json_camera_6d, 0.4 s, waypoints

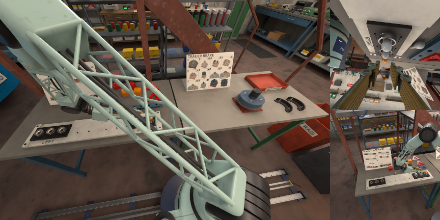R -181 33 719, 90 19 40, -12 -77 62, 35. Base. Camera 675, 0 -63 -77
{"arm": {"position": [-0.181, 0.033, 0.719], "rotation": [-0.429, 0.604, 0.672, -0.116, -0.774, 0.622], "gripper": 0.035}, "base": [0.000, 0.000, 0.000]}

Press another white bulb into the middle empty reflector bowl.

{"arm": {"position": [-0.183, 0.002, 0.724], "rotation": [-0.692, 0.187, 0.698, 0.262, -0.836, 0.483], "gripper": 0.063}, "base": [0.000, 0.000, 0.000]}
